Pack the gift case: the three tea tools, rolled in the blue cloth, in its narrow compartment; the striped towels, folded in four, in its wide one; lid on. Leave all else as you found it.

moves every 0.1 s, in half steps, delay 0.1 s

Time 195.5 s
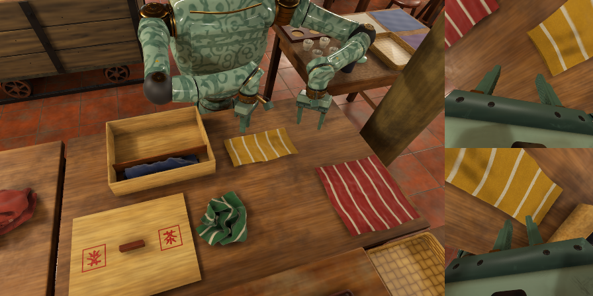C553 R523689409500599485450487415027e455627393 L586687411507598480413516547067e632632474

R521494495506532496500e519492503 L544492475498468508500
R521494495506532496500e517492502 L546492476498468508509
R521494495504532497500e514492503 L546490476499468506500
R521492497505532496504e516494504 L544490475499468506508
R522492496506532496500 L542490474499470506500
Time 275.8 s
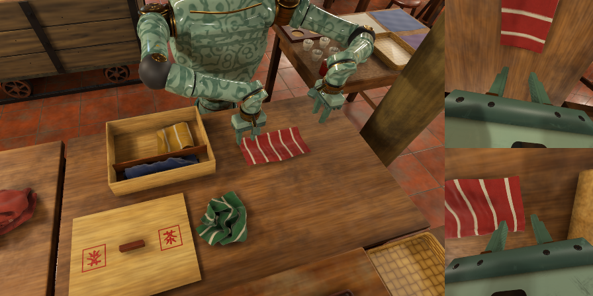C553 R523692397499600498406499466046e455613392 L590675411500600499474501596040e630632471

hold
hold
hold
hold
R503516499
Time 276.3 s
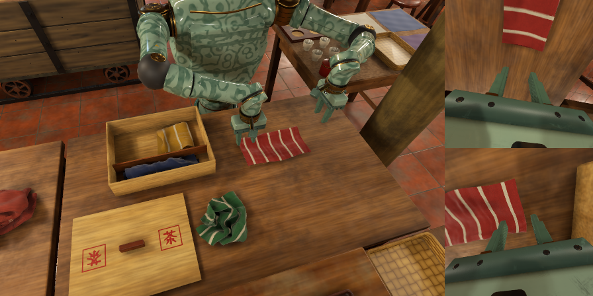C553 R523692396500600500404500473046e454613392 L591674411500600500474500596040e630631470

R504532497501500498500
R505538496502500496500
R505538494500500496500
R506538496500500496500
R504534497500500496500
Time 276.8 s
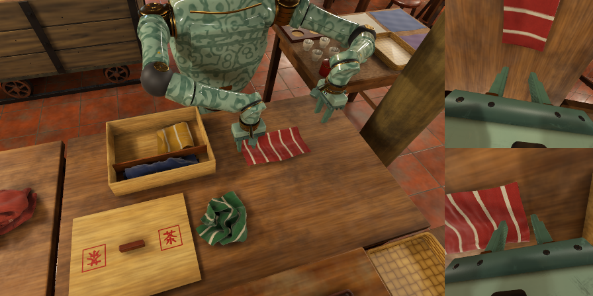C553 R524700395502600501404503473046e455619392 L591674411500600500474500596040e630631470

R503520499
hold
hold
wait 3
R499502502
R499504502
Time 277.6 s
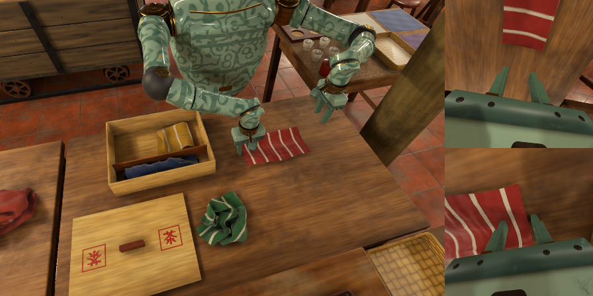C553 R525705395504600501404504473046e455623392 L591674411500600500474500596040e630631470

R500504500
R500504500
R499504502
hold
hold
R501504503500500500495
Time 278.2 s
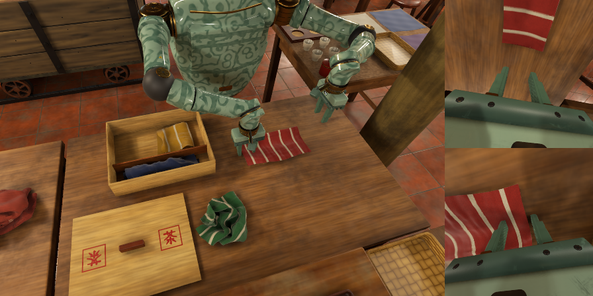C553 R525706395504600501404504473046e455624392 L591674411500600500474500596040e630631470

R504504502
R507502504501500498493
R509502505
R507504504501500498494
R507504504
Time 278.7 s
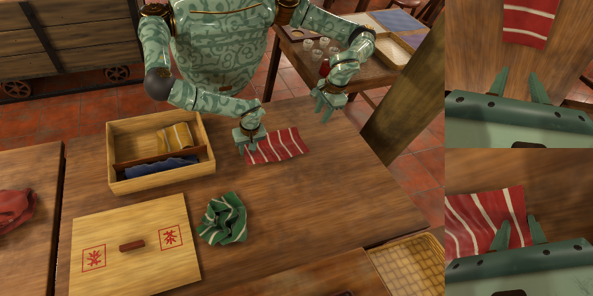C553 R526706395505600501404505473029e456624392 L591674411500600500474500596040e630631470

R507502504501500498494
R510502503500500496500
R508504502500500496494
R507504504500500496500
R507502504501500494494
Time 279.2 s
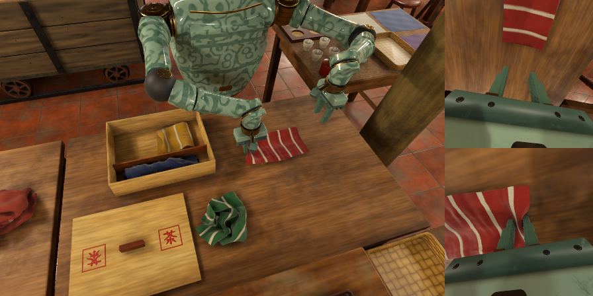C553 R527706395507600502404507474017e456624393 L591674411500600500474500596040e630631470

R510502503503500495500
R508502502502500496496
R508502502
R507502504
R507502504
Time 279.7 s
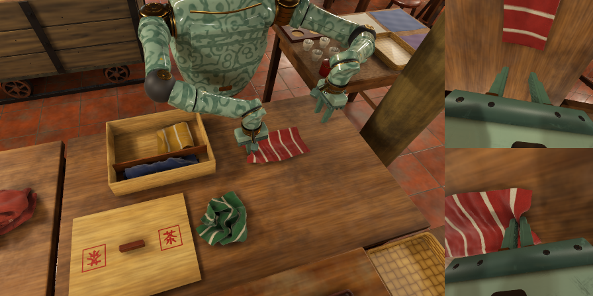C553 R529706396510599503404510474007e456625393 L591674411500600500474500596040e630631470

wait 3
R500504500
hold
hold
R500500500
hold
hold
R501498503
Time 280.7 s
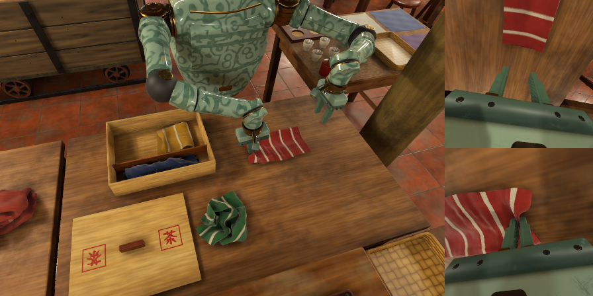C553 R530706396510599503404510474006e457625393 L591674411500600500474500596040e630631470

hold
R500500500500500500495
hold
hold
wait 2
R501482503
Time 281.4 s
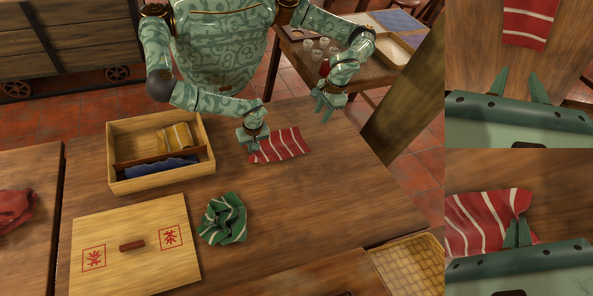C553 R530706396510599503404510474004e457625393 L591674411500600500474500596040e630631470

R504466502499500502500
R504460502
R504462505499500502500
R504462502498500504500
R504462502
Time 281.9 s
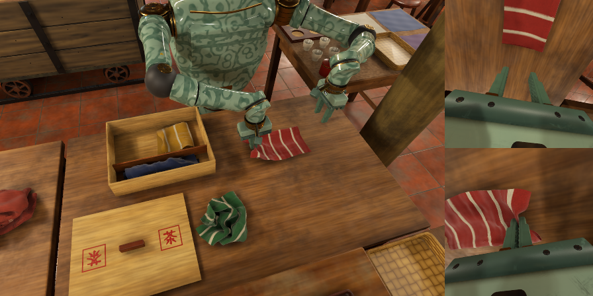C553 R531698397509600502404509474004e457620393 L591674411500600500474500596040e630631470

R505454503501500503500
R504448505500500504500
R506446505
R505446507498500504500
R504446505
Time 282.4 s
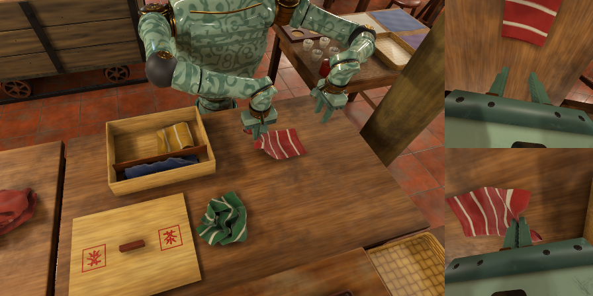C553 R532685397506600501404506473004e459611393 L591674411500600500474500596040e630631470

R504446505500500504500
R504444505500500504500
R506446505498500504500
R505446507498500504500
R502446505
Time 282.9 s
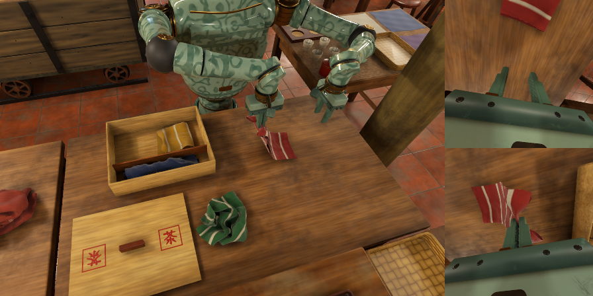C553 R534670398502600500404502473004e462600396 L591674411500600500474500596040e630631470

R487444503501500503500
R470442501
R463442501
R462444503
R465444502
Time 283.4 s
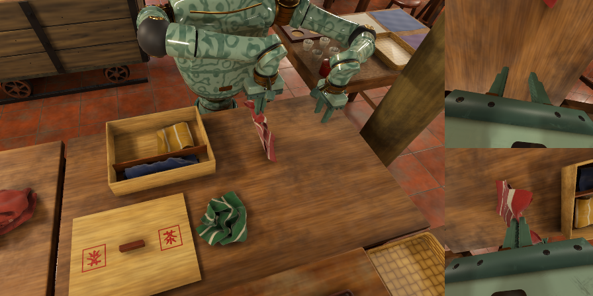C553 R529655399501600500404501473004e457590398 L591674411500600500474500596040e630631470

R465444502
R465444502
R462446503
R452462502500500500500
R439480500498500499500
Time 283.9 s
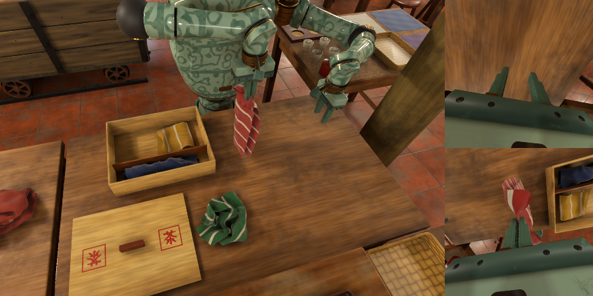C553 R520641399501600500404501473004e446581401 L591674411500600500474500596040e630631470

R434488502496500500500
R434490502
R434490502497500501500
R434488502497500501500
R434488502497502501500
